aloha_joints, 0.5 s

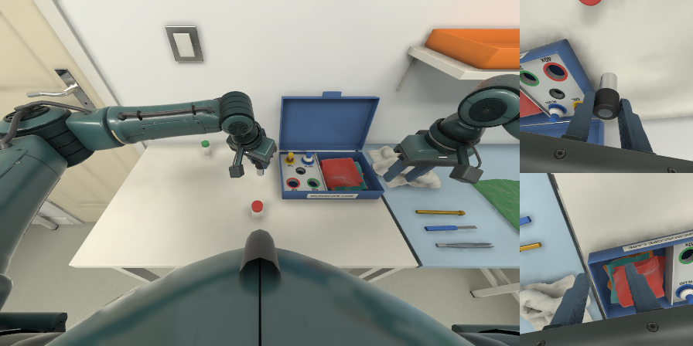R joints 77 79 -71 120 87 -90 40, 394 -349 162, 14 1 -99, 0 100 1, 44. L joints 85 24 -88 106 68 -77 53, 474 1 133, 34 -20 -92, 51 86 0, 29. Torso joints 346. Base. Head 0 48. Camera 108 0 492, 67 0 -74, 0 -100 0
[1.490, 0.418, -1.531, 1.847, 1.183, -1.344, 0.926, 0.26, 1.349, 1.383, -1.235, 2.098, 1.512, -1.578, 0.704, 0.40, 0.346, 0.000, 0.000, 0.000, 0.000, 0.838]

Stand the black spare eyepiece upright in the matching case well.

[1.513, 0.110, -1.549, 1.492, 1.201, -1.310, 0.887, 0.24, 1.356, 1.382, -1.229, 2.097, 1.520, -1.588, 0.704, 0.40, 0.342, 0.000, 0.000, 0.000, -0.002, 0.836]
